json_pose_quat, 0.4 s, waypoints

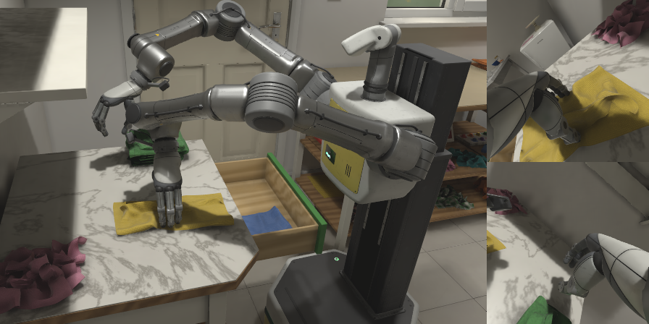R 751 -213 928, 17 3 -98, 97 18 17, 39, tips 14 23 134, 25 79 135, 7 78 135, -11 79 132. L 658 53 816, 0 1 -100, -7 -100 -1, 84, tips 11 -2 134, 24 -99 136, 6 -105 135, -12 -98 131. Base. Camera 779 946 1457, -30 -82 -49, -95 32 5
{"right": {"position": [0.751, -0.213, 0.928], "rotation": [0.056, 0.637, 0.766, 0.066], "gripper": 0.039, "thumb": [0.014, 0.023, 0.134], "index": [0.025, 0.079, 0.135], "middle": [0.007, 0.078, 0.135], "ring": [-0.011, 0.079, 0.132]}, "left": {"position": [0.658, 0.053, 0.816], "rotation": [0.005, -0.999, 0.033, -0.001], "gripper": 0.084, "thumb": [0.011, -0.002, 0.134], "index": [0.024, -0.099, 0.136], "middle": [0.006, -0.105, 0.135], "ring": [-0.012, -0.098, 0.131]}, "base": [0.000, 0.000, 0.000]}

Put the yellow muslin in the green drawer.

{"right": {"gripper": 0.040, "ring": [-0.011, 0.078, 0.132]}, "left": {"position": [0.658, 0.053, 0.832], "rotation": [0.006, -0.999, 0.042, 0.000], "gripper": 0.085, "thumb": [0.011, 0.000, 0.134], "ring": [-0.012, -0.097, 0.131]}}
